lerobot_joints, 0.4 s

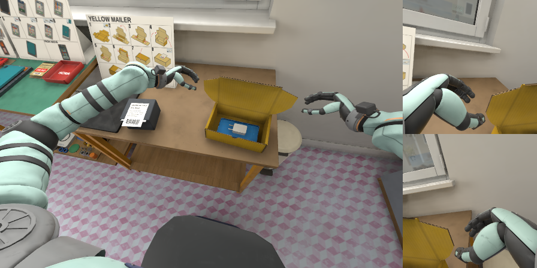R joints 37 67 -27 114 61 -38 97, 583 -200 863, 22 79 -57, 96 -27 0, 32, tips 12 17 104, 18 62 105, 4 62 105. L joints 51 63 -36 99 88 -35 66, 620 173 863, 6 -82 -57, -100 -8 0, 32, tips 13 -17 104, 18 -61 105, 3 -62 105. Torso joints 149. Base. Head 14 45. Camera 200 20 1243, 49 17 -86, 24 -97 -6
{"right_j1.pos": 37.0, "right_j2.pos": 67.1, "right_j3.pos": -26.7, "right_j4.pos": 113.6, "right_j5.pos": 61.1, "right_j6.pos": -38.4, "right_j7.pos": 97.3, "right_grip.pos": 40, "right_thumb_x.pos": 12.4, "right_thumb_y.pos": 17.3, "right_thumb_z.pos": 104.3, "right_index_x.pos": 18.2, "right_index_y.pos": 62.0, "right_index_z.pos": 104.9, "right_middle_x.pos": 3.6, "right_middle_y.pos": 61.5, "right_middle_z.pos": 105.0, "left_j1.pos": 50.5, "left_j2.pos": 63.3, "left_j3.pos": -36.4, "left_j4.pos": 98.7, "left_j5.pos": 88.4, "left_j6.pos": -34.9, "left_j7.pos": 66.0, "left_grip.pos": 40, "left_thumb_x.pos": 12.8, "left_thumb_y.pos": -17.1, "left_thumb_z.pos": 104.2, "left_index_x.pos": 17.6, "left_index_y.pos": -61.3, "left_index_z.pos": 105.0, "left_middle_x.pos": 3.0, "left_middle_y.pos": -61.8, "left_middle_z.pos": 105.3, "t1.pos": 149.1, "forward.pos": 0.0, "left.pos": 0.0, "turn_left.pos": 0.0, "pan.pos": 14.3, "tilt.pos": 44.8}

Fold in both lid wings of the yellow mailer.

{"right_j1.pos": 38.9, "right_j2.pos": 63.4, "right_j3.pos": -27.2, "right_j4.pos": 113.5, "right_j5.pos": 58.3, "right_j6.pos": -42.4, "right_j7.pos": 100.6, "right_grip.pos": 39, "right_thumb_x.pos": 12.6, "right_thumb_y.pos": 17.6, "right_thumb_z.pos": 104.4, "right_index_x.pos": 18.2, "right_index_y.pos": 61.9, "right_index_z.pos": 104.9, "right_middle_x.pos": 3.6, "right_middle_y.pos": 60.9, "right_middle_z.pos": 105.5, "left_j1.pos": 51.8, "left_j2.pos": 61.0, "left_j3.pos": -37.4, "left_j4.pos": 99.9, "left_j5.pos": 80.9, "left_j6.pos": -36.0, "left_j7.pos": 73.8, "left_grip.pos": 40, "left_thumb_x.pos": 12.9, "left_thumb_y.pos": -17.1, "left_thumb_z.pos": 104.2, "left_index_x.pos": 17.6, "left_index_y.pos": -61.3, "left_index_z.pos": 105.0, "left_middle_x.pos": 3.0, "left_middle_y.pos": -62.3, "left_middle_z.pos": 105.0, "t1.pos": 149.0, "forward.pos": 0.1, "left.pos": 0.0, "turn_left.pos": 0.0, "pan.pos": 14.1, "tilt.pos": 44.8}
